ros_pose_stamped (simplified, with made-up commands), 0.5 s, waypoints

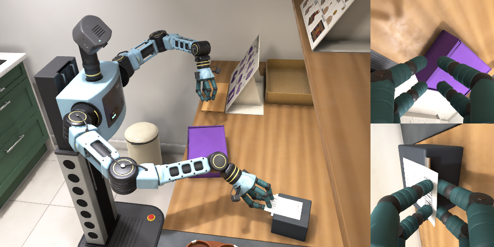R 746 -301 942, 81 -16 -57, -56 10 -82, 0, tips 18 -6 131, 19 9 131, -19 7 132, -19 -7 131. L 476 205 1032, 18 -42 -89, 69 -60 42, 11, tips 18 13 131, 19 -14 131, -19 -14 131, -19 14 131. Base. Camera 673 -1121 1838, -19 80 -58, 98 19 -6
right_pose: {position: {x: 0.7465, y: -0.3007, z: 0.9421}, orientation: {x: -0.567, y: 0.681, z: -0.360, w: 0.292}}
right_gripper: {position: 0.0000}
right_thumb: {thumb_x: 0.0184, thumb_y: -0.0058, thumb_z: 0.1312}
right_index: {index_x: 0.0186, index_y: 0.0094, index_z: 0.1307}
right_middle: {middle_x: -0.0186, middle_y: 0.0075, middle_z: 0.1316}
right_ring: {ring_x: -0.0186, ring_y: -0.0072, ring_z: 0.1308}
left_pose: {position: {x: 0.4763, y: 0.2048, z: 1.0317}, orientation: {x: 0.893, y: 0.384, z: 0.001, w: 0.233}}
left_gripper: {position: 0.0109}
left_thumb: {thumb_x: 0.0185, thumb_y: 0.0132, thumb_z: 0.1314}
left_index: {index_x: 0.0186, index_y: -0.0139, index_z: 0.1313}
left_middle: {middle_x: -0.0186, middle_y: -0.0140, middle_z: 0.1309}
left_ring: {ring_x: -0.0186, ring_y: 0.0139, ring_z: 0.1312}
base: {forward: 0.0000, left: 0.0000, turn_left: 0.000}

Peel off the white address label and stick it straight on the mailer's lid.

right_pose: {position: {x: 0.7489, y: -0.3016, z: 0.9565}, orientation: {x: -0.566, y: 0.682, z: -0.359, w: 0.292}}
right_thumb: {thumb_x: 0.0183, thumb_y: -0.0005, thumb_z: 0.1290}
right_index: {index_x: 0.0186, index_y: 0.0056, index_z: 0.1292}
right_middle: {middle_x: -0.0186, middle_y: 0.0001, middle_z: 0.1283}
right_ring: {ring_x: -0.0186, ring_y: -0.0033, ring_z: 0.1287}
left_pose: {position: {x: 0.4763, y: 0.2047, z: 1.0318}, orientation: {x: 0.893, y: 0.384, z: 0.001, w: 0.234}}
left_gripper: {position: 0.0111}
left_thumb: {thumb_x: 0.0185, thumb_y: 0.0134, thumb_z: 0.1314}
left_index: {index_x: 0.0186, index_y: -0.0142, index_z: 0.1314}
left_middle: {middle_x: -0.0186, middle_y: -0.0137, middle_z: 0.1316}
left_ring: {ring_x: -0.0186, ring_y: 0.0143, ring_z: 0.1314}
base: {forward: 0.0001, left: 0.0000, turn_left: 0.000}
